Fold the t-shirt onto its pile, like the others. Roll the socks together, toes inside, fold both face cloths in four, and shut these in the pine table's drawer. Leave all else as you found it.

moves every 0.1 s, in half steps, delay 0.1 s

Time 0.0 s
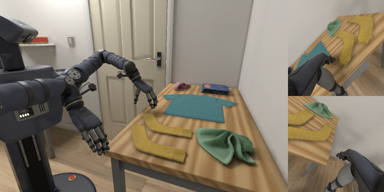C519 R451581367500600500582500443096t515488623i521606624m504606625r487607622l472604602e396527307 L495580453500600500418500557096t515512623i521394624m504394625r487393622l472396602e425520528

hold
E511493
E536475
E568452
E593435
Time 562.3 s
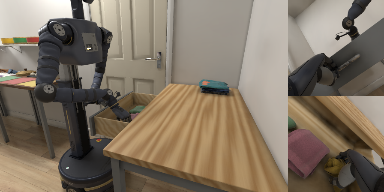C519 R464621464495600502593506463048t515515624i521578625m504578625r487579622l473581610e385550419 L436614522572558462449581528000t516458622i519444624m505445624r487446622l473442609e395557610

Rt500495501i500505501m500505500r500505500l500504500
R498498501499500498500
Rt500495500i500505500m500505500r500505500l500503500
Rl500503500
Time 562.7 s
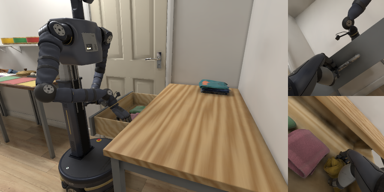C519 R464621464495600502593505463058t515510625i521583626m504583625r487584622l473586609e384550419 L436614522572558462449581528000t516458622i519444624m505445624r487446622l473442609e395557610

Rt500495500i500505500m500505500r500505500l500504499
hold
R496498501497500499500t500495500i500504500m500505500r500505500l500504499
Rm500503500
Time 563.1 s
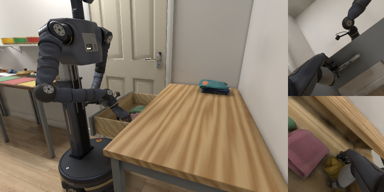C519 R464621464495600502593505463068t515505625i521589626m504588625r487589622l473588609e384550419 L436614522572558462449581528000t516458622i519444624m505445624r487446622l473442609e395557610

Rt500496500i500505500m500505500r500505500l499507498
Rt500497500m500503500r500503500
Rt500495500i499505500m500505500r500504500l500505498
hold
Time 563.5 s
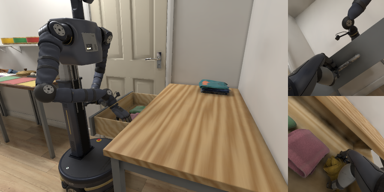C519 R464620464496600501593504463078t515501625i522593626m504593625r487594622l472594607e384550419 L436614522572558462449581528000t516458622i519444624m505445624r487446622l473442609e395557610

R497498499499500498500l500502499
hold
hold
Lr501505498l499501500
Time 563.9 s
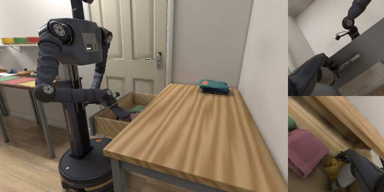C519 R464620464497600501593504463084t515497624i521596626m504596625r487596622l473596607e384550419 L436614522572558462449581528000t516458622i519444624m505445624r487446622l472442609e395557610

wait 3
R498500501
Ll501502500
R497500503
hold
hold
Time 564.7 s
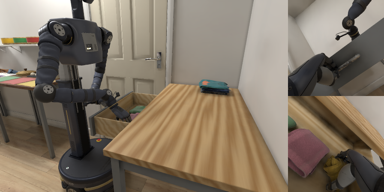C519 R463621464497600501593504463084t515497624i521596626m504596625r487596622l473595607e384550419 L436614522572558462449581528000t516458622i519444624m505445624r488446622l472442610e395557610

R500498500t500497500i500503500m500503500r500504500l499505498
R502496499499500498500t500495500i500505500m500505500r500506500l499506497
R501496497499500496500t500494500i500506500m500506500r500507500l499507497
R501496497499502496500
R502496499499502496500t500496499i500504499m500505500r500505500l500506497e503498497
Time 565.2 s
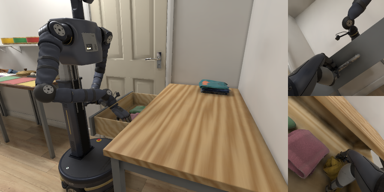C519 R464620464498600501593502463095t515492624i521602625m504601625r487602622l472599605e384550419 L436614522572558462449581528000t516458622i519444624m505446624r488446622l472442610e395557610

R502496499499500496500m500504500
R500486500
R498474501
R498468501
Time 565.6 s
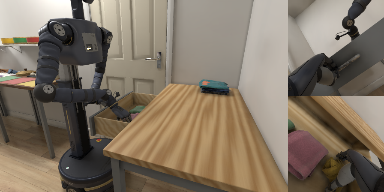C519 R465619463500600500593500463096t515489623i521605624m504606625r487607622l472604602e384550419 L436614522572558462449581528000t516458622i519444624m505446624r488446622l472442610e395557610

R500468500
R500468500
R498466501
R496456499499496498500
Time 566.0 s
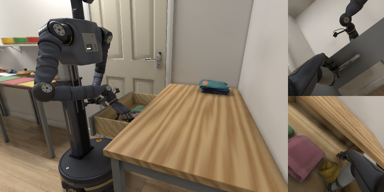C519 R465612463500600500593500463096t515488623i521606624m504606625r487607622l472604602e384549417 L436614522572558462449581528000t516458622i519444624m505446624r488446622l472442610e395557610

R492444496498492494500e496476474
R492438496498490494500
R492438496498492494500
R492440496498492494500
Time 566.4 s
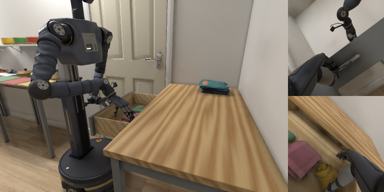C519 R464601463503600499594497467096t515488623i521606624m504606625r487607622l472604602e383544412 L436614522572558462449581528000t516458622i519444624m505446624r488446622l472442610e395557610

R492444496498492494500
R495464497499494496500
hold
hold
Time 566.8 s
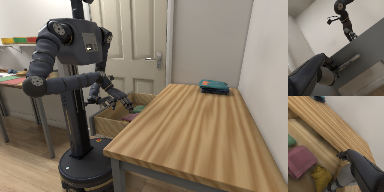C519 R463590462507600498596493473096t515488623i521606624m504606625r487607622l472604602e382540409 L436614522572558462449581528000t516458622i519444624m505445624r488446622l472442610e395557610

hold
hold
hold
hold
Lm500503499r501506497l501503499
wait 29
R486466483499494496500
R475436468498488492500
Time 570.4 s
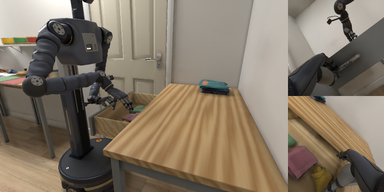C519 R463590462507600498596493473096t515488623i521606624m504606625r487607622l472604602e382540409 L436614522572558462449581528000t516458622i519444624m504446624r488446622l472442609e395557610

R470424463497486490500e461430449
R469430461498488492500
R465448448500488492500
R458468433500490492500
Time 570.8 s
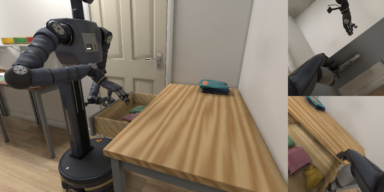C519 R458576454513599497597487482096t515488623i521606624m504606625r487607622l472604602e374526399 L436614522572558462449581528000t516458622i519444624m504446624r488446622l472442609e395557610

R452478427500490492500
R452480427500490492500
R454480426500492492500
R456480426500492492500
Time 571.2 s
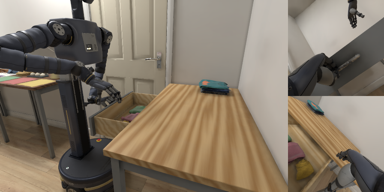C519 R449570438519598498598481490096t515488623i521606624m504606625r487607622l472604602e356502393 L436614522572558462449581528000t516458622i519444624m504446624r488446622l472442609e395557610

R454480426500492492500
R456482432500492492500
R471488459
hold
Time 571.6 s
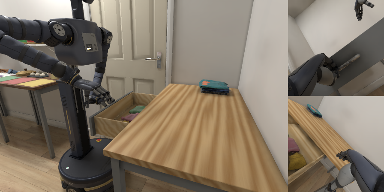C519 R440566422525597499597475496096t515488623i521606624m504606625r487607622l472604602e346478395 L436614522572558462449581528000t516458622i519444624m504446624r488446622l472442609e395557610

R497500499500500500500
Li501514495m500503498r500505497
hold
hold
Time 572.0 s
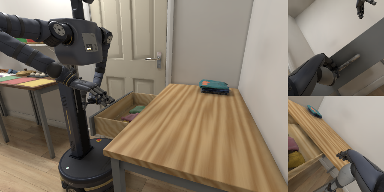C519 R439565420526597499597474496096t515488623i521606624m504606625r487607622l472604602e345476396 L436614522572558462449581528000t516458622i520444624m504446624r488446622l472442609e395557610

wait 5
Li498515493r501505498
hold
hold
hold
hold
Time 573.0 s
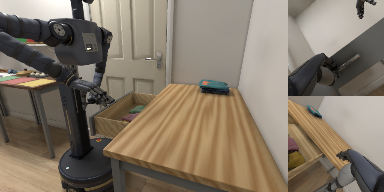C519 R439565420526597499597474496096t515488623i521606624m504606625r487607622l472604602e345476396 L436614522572558462449581528000t516458622i519444625m504446624r488446621l472442609e395557610

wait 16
L487494504t503475487m500505497r500504498
L492494502
L499494498
L505494496
L511494495
L517494493
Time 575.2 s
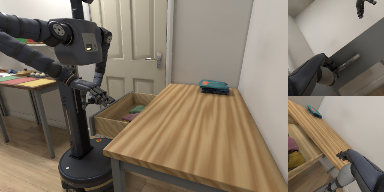C519 R439565420526597499597474496096t515488623i521606624m504606625r487607622l472604602e345476396 L436615521571559462449581528000t516458622i519447623m504449622r488449620l473444609e396557610

L520492492t503474487i500512495m500502500
L530492489
L539492484
L547492481i501511495
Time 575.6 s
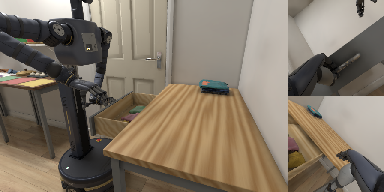C519 R439565420526597499597474496096t515488623i521606624m504606625r487607622l472604602e344476396 L440615520571559461449581528000t515458622i519449623m504451622r488450620l473445609e397558609

L491500505500500500500
hold
Lt504474487i500512495m500502499
hold
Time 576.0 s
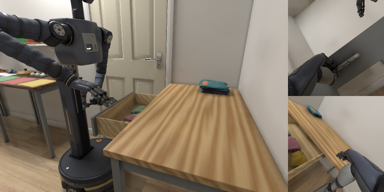C519 R439565420526597499597474496096t515488623i521606624m504606625r487607622l472604602e345476396 L440615520572558461449581528000t515455621i520447624m504450622r488450620l473443609e398559609

Lt504476487
Lm501503499
Lt503475487i498515493
hold
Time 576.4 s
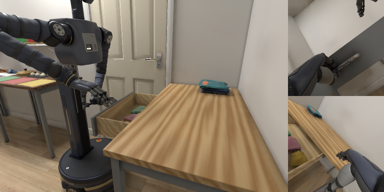C519 R439565420526597499597474496096t515488623i521606624m504606625r487607622l472604602e345476396 L440615520571558461449581528000t516455621i522447624m504451622r488450620l473443609e398559609

hold
hold
Lt504475487m500503498
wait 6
Ll500502499
hold
hold
hold
hold
hold
Lr500500501
hold
Lr500501500
Lt503475486r500502499
Ll500501500
hold
L494498502t504475487l501502500
L502498499
L509498495
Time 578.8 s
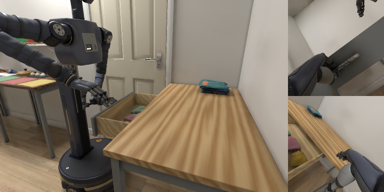C519 R439565420526597499597474496096t515488623i521606624m504606625r487607622l472604602e345476396 L440615520571558461449581528000t515455622i520447624m505451622r487450620l472442609e398559609

L515498493l500502499
L519496492
L520496492
L527496492
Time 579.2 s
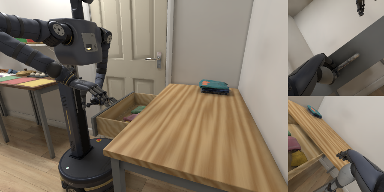C519 R439565420526597499597474496096t515488623i521606624m504606625r487607622l472604602e345476396 L442616519571559461449581529000t515455622i520447624m505451622r488451620l473445609e399559609

L498500501500500500500m500503499
Lt504474486
hold
Li500515493
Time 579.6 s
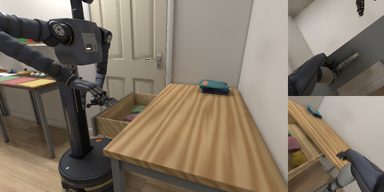C519 R439565420526597499597474496096t515488623i521606624m504606625r487607622l472604602e345476396 L442616518571558461449581528000t515454622i520447624m504451623r488451620l473445608e399559608

hold
Lt503482490i500512495m500502499r500500501
Lt501490495i498506498m500500501r500499501l500499501
Lt500499499i498502500m500497502r500498501
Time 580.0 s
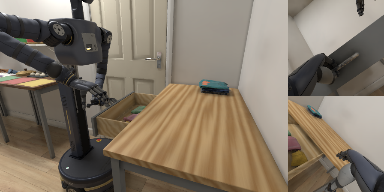C519 R439565420526597499597474496096t515488623i521606624m504606625r487607622l472604602e345476396 L442616519571558461449581529000t516454621i523447624m504451623r488451620l473445608e399559608

Lt499505501i499498501m500496502r500498501
hold
hold
Lt501496499i500503499m500500499l500501500
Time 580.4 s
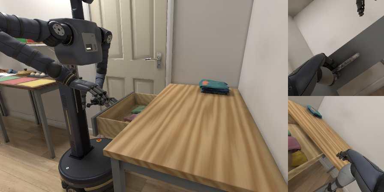C519 R439565420526597499597474496096t515488623i521606624m504606625r487607622l472604602e345476396 L442616518571559461449581529000t515459622i522446625m504447625r488449621l473444609e399559608

Lt502483493i499509496m500504498r500502499
Lt504473486i498515492m500507496r501503498l500502499
Lt504474487i498515493l500502499
L500498500t504477488
Lt505477489m501505498
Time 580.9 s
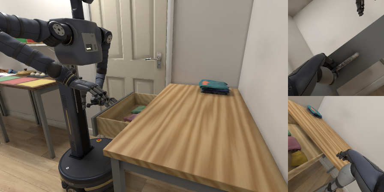C519 R439565420526597499597474496096t515488623i521606624m504606625r487607622l472604602e345476396 L442616519571559461449581529000t514453620i522448624m504449623r488452620l473446609e399559608

Lt504481490i498512494m501504498r500499501
Lt502489495i498507497m501502500r499498501l500499500
hold
Lt504477487i497513494m500506497r500501500l500500501
Li498514493
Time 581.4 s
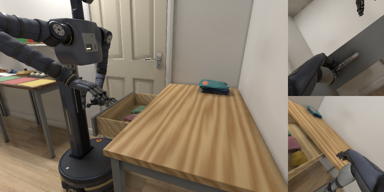C519 R439565420526597499597474496096t515488623i521606624m504606625r487607622l472604602e345476396 L442616519571559461449581529000t514454621i522448624m504449624r488450620l473446608e399559608

Lt505476488i497515493
Li496513494m501505497l500502499
Lr500501500
Lt506477488i501515493
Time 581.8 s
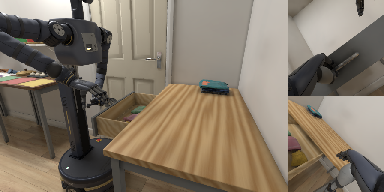C519 R439565420526597499597474496096t515488623i521606624m504606625r487607622l472604602e345476396 L442616519571559461449581529000t513452621i519447624m503450623r488452620l473446609e399559608

Li500516493
hold
Lr500501500
hold
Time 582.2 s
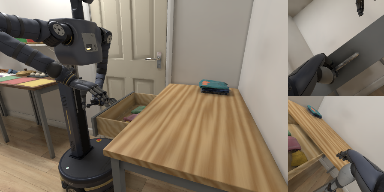C519 R439565420526597499597474496096t515488623i521606624m504606625r487607622l472604602e345476396 L442616519571559461449581529000t512452621i517446625m504449624r488453620l473448608e399559608

L508496500i503517492
L515496495
L521496494m501506497r500501500
L525494492
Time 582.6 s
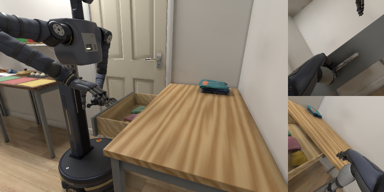C519 R439565420526597499597474496096t515488623i521606624m504606625r487607622l472604602e345476396 L443616518571559461449581529000t512453621i517447625m504450624r488454620l473448608e400560608

L530496489
L534496487r500501499
L540496486
L547496481
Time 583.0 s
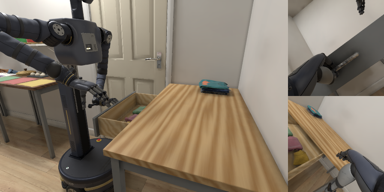C519 R439565420526597499597474496096t515488623i521606624m504606625r487607622l472604602e345476396 L446616517571558461449581529000t513453621i517447625m504451623r488455620l473448608e401560607

L550496480
L550496480
L550496480
L550496480
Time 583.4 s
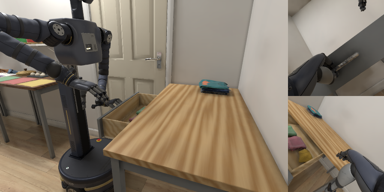C519 R439565420526597499597474496096t515488623i521606624m504606625r487607622l472604602e345476396 L453616514571558461449581528000t513453621i517447625m504451623r488455619l473448608e404562605

L550496480
L550496480
L552496480
L550496480
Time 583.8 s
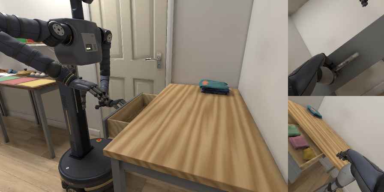C519 R438565420526597499596474496096t515488623i521606624m504606625r487607622l472604602e345476396 L461616511571558461449581528000t513453621i517447625m504451623r488455619l473448608e408563603

L550496480
L550496480e514506485
L551496482
L551496482
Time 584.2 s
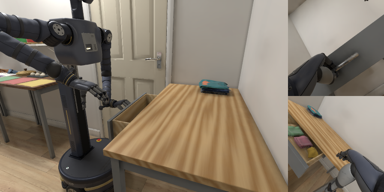C519 R439565420526597499597474496096t515488623i521606624m504606625r487607622l472604602e345476396 L469616508571558461449581528000t513453621i517447625m504451623r488455619l473448608e412565600

L550496480
L552496480
L551496482
L551496482
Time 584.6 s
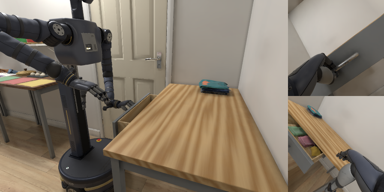C519 R439565420526597499597474496096t515488623i521606624m504606625r487607622l472604602e345476396 L477616504572558461450581528000t513453621i517447625m504451623r488455619l473448608e415566597

L551496482
L551496482
L551498482
L551498482
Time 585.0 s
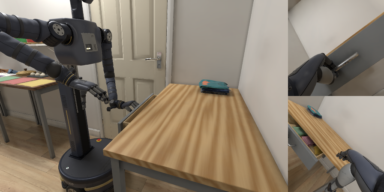C519 R438565420526597499596474496096t515488623i521606624m504606625r487607622l472604602e345476396 L484616501572558461450582529000t513453621i517447625m504451623r488455619l473448608e420567594

L545496484
L538496486
L532498490
L532498490
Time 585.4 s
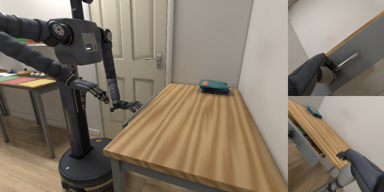C519 R439565420526597499597474496096t515488623i521606624m504606625r487607622l472604602e345476396 L490616499572558461449581528000t513453621i517447625m504451623r488455619l473448608e424567591

L532498490
L532498490
L532498490
L532498490
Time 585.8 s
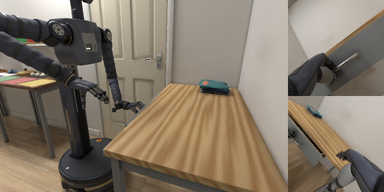C519 R438565420526597499596474496096t515488623i521606624m504606625r487607622l472604602e345476396 L494616497572558461450582528000t513453621i517447625m504451623r488455619l473448608e426568589

L527498492
hold
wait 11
L516498497
L520498496
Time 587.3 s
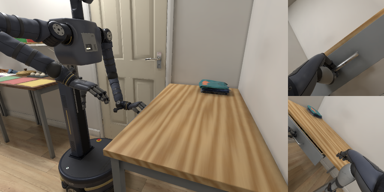C519 R438565420526597499596474496096t515488623i521606624m504606625r487607622l472604602e345476396 L496616496572558461450582529000t513453621i517447625m504451623r488455619l473448608e428568587

L523498493
L525498492
L523498493
L524498495
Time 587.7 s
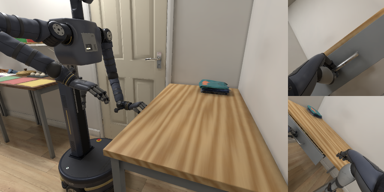C519 R439565420526597499597474496096t515488623i521606624m504606625r487607622l472604602e345476396 L498616496572558461450582529000t513453621i517447625m504451623r488455619l473448608e429568587

L524498495
L525498492
L525498492
L524498495
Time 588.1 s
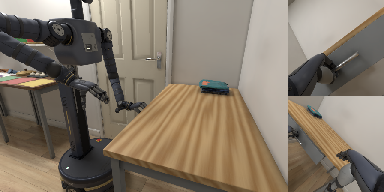C519 R438565420526597499596474496096t515488623i521606624m504606625r487607622l472604602e345476396 L500616495572558461450582529000t513453621i517447625m504451623r488455619l473448608e430568586

L524498495
L524498495
L524498495
L524498495
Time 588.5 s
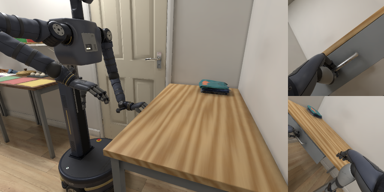C519 R438565420526597499596474496096t515488623i521606624m504606625r487607622l472604602e345476396 L502616494572558461450582528000t513453621i517447625m504451623r488455619l473448608e431568585

L524498495
L524498495
L525498494
L525498494
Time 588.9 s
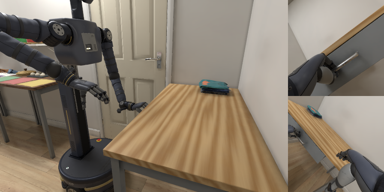C519 R438565420526597499596474496096t515488623i521606624m504606625r487607622l472604602e345476396 L503616494572558461450582529000t513453621i517447625m504451623r488455619l473448608e432567584

L524498495
L524498495
L524498495
L524498495
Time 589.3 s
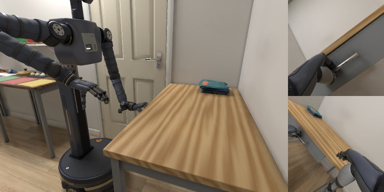C519 R438565420526597499596474496096t515488623i521606624m504606625r487607622l472604602e345476396 L505616493572558461450582529000t513453621i517447625m504451623r488455619l473448608e433567583

L525498494
L525498494
L525498494
L529498493
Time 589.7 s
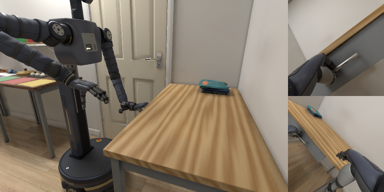C519 R438565421526597499596474496096t515488623i521606624m504606625r487607622l472604602e345476396 L506616492572558461450582529000t513454621i517447625m504451623r488455619l473448608e434567582

L533498492
L534498489
L536500489
L504504499501500502500
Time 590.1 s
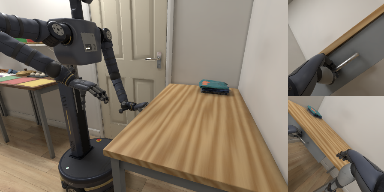C519 R438565421526596499596474496096t515488623i521606624m504606625r487607622l472604602e345476396 L506616492572558461450582529000t513455622i518449624m505453622r488455619l473448608e435567581

L504502501
hold
hold
hold
